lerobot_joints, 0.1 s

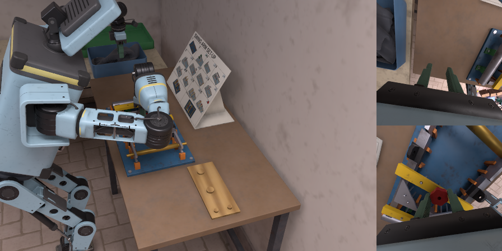R joints 107 23 -79 114 -96 100 133, 412 -52 100, 0 0 -100, -69 -72 0, 40. L joints 113 78 -69 122 98 -104 45, 395 385 181, 0 0 -100, 1 -100 0, 36. Torso joints 397. Base. Camera 133 -1350 1036, 27 76 -60, 95 -32 2
{"right_j1.pos": 107.3, "right_j2.pos": 23.1, "right_j3.pos": -79.2, "right_j4.pos": 114.1, "right_j5.pos": -96.0, "right_j6.pos": 99.9, "right_j7.pos": 133.4, "right_grip.pos": 36, "left_j1.pos": 112.6, "left_j2.pos": 77.8, "left_j3.pos": -69.3, "left_j4.pos": 121.6, "left_j5.pos": 97.7, "left_j6.pos": -104.4, "left_j7.pos": 44.9, "left_grip.pos": 32, "t1.pos": 397.4, "forward.pos": 0.0, "left.pos": 0.0, "turn_left.pos": 0.0}

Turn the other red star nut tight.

{"right_j1.pos": 107.1, "right_j2.pos": 23.3, "right_j3.pos": -79.0, "right_j4.pos": 114.2, "right_j5.pos": -96.1, "right_j6.pos": 100.0, "right_j7.pos": 137.3, "right_grip.pos": 28, "left_j1.pos": 112.7, "left_j2.pos": 77.8, "left_j3.pos": -69.3, "left_j4.pos": 121.7, "left_j5.pos": 97.7, "left_j6.pos": -104.4, "left_j7.pos": 45.0, "left_grip.pos": 32, "t1.pos": 397.4, "forward.pos": 0.0, "left.pos": 0.1, "turn_left.pos": 0.0}
